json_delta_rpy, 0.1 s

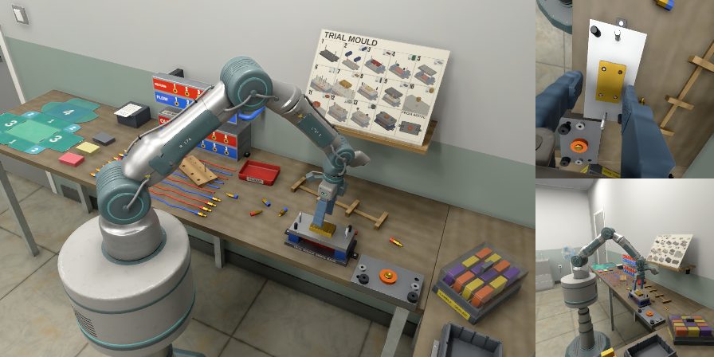R 574 -280 130, 4 6 -100, 99 16 5, 62. Camera -377 -811 1059, 62 51 -60, 65 -76 2

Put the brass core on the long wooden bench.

{"arm": {"position": {"x": 1.2, "y": 0.3, "z": -5.8}, "rotation": {"roll": -0.3, "pitch": -0.5, "yaw": 0.5}}}
